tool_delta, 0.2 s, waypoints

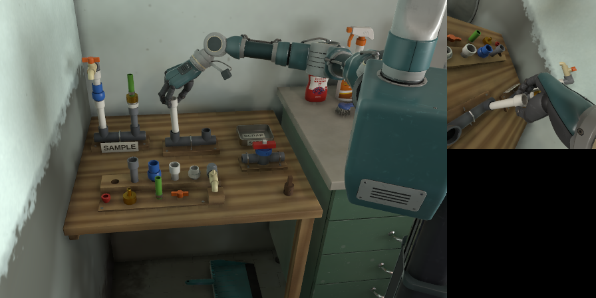R -138 608 1213, -28 93 23, -80 -9 -59, 22, tips 10 30 123, 25 66 125, 6 68 126, -10 43 56, -22 42 51. Base. Camera 793, 2 54 84, 100 -3 0

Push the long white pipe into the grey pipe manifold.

R501502502501501500485t506516495i498491498m500489496r500500500l500500500 B500500500
